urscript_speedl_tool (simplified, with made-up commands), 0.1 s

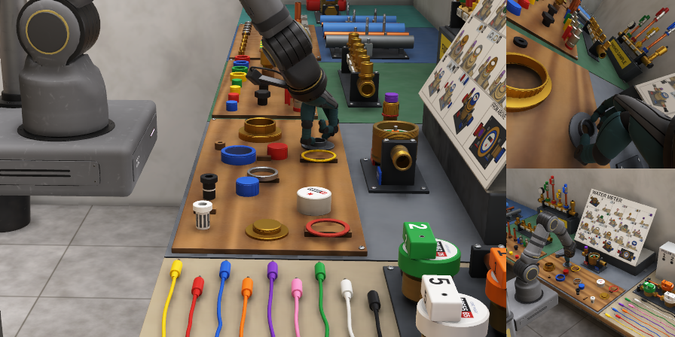R 114 430 1383, 0 100 0, 67 0 74, 15, tips 14 20 90, 14 58 91, 5 37 60. Base. Camera 1264, 0 32 95, 100 0 0

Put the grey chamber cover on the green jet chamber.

speedl(in_tool([-0.011, 0.002, -0.133, 0.00, 0.00, 0.00]), a=5)
rq_move(255)
set_thumb([0.000, 0.000, 0.000])
set_index([0.000, 0.000, 0.000])
set_middle([0.000, 0.000, 0.000])
set_base([0.000, 0.000, 0.00])
